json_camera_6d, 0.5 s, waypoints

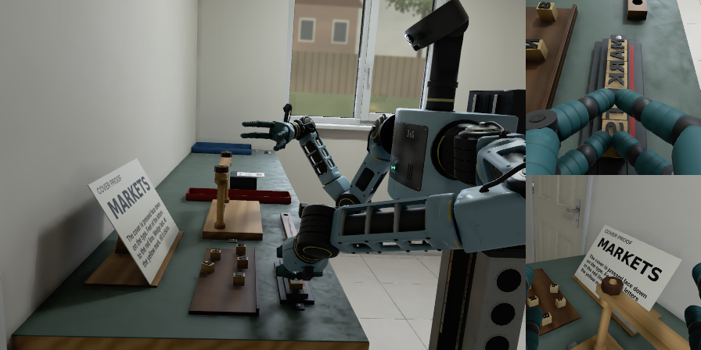R -5 -118 1212, -65 19 -74, -75 -34 57, 112, tips 19 -66 131, 19 66 131, -19 66 131, -19 -66 131. L 69 187 822, -10 45 89, 100 3 9, 0, tips 19 8 131, 19 -7 131, -19 -9 130, -19 6 130. Base. Camera 403, 5 -98 -19
{"right": {"position": [-0.005, -0.118, 1.212], "rotation": [0.144, -0.922, -0.360, -0.750, -0.339, 0.567], "gripper": 0.112, "thumb": [0.019, -0.066, 0.131], "index": [0.019, 0.066, 0.131], "middle": [-0.019, 0.066, 0.131], "ring": [-0.019, -0.066, 0.131]}, "left": {"position": [0.069, 0.187, 0.822], "rotation": [-0.013, -0.893, 0.449, 0.995, 0.031, 0.091], "gripper": 0.000, "thumb": [0.019, 0.008, 0.131], "index": [0.019, -0.007, 0.131], "middle": [-0.019, -0.009, 0.130], "ring": [-0.019, 0.006, 0.130]}, "base": [0.000, 0.000, 0.000]}

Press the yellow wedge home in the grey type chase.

{"right": {"position": [-0.004, -0.118, 1.212], "rotation": [0.146, -0.922, -0.359, -0.750, -0.340, 0.567], "gripper": 0.112, "thumb": [0.019, -0.066, 0.131], "index": [0.019, 0.066, 0.131], "middle": [-0.019, 0.066, 0.131], "ring": [-0.019, -0.066, 0.131]}, "left": {"position": [0.073, 0.104, 0.805], "rotation": [-0.012, -0.893, 0.449, 0.995, 0.032, 0.091], "gripper": 0.054, "thumb": [0.019, 0.035, 0.131], "index": [0.019, -0.035, 0.132], "middle": [-0.019, -0.035, 0.131], "ring": [-0.019, 0.035, 0.131]}, "base": [0.000, 0.000, 0.000]}
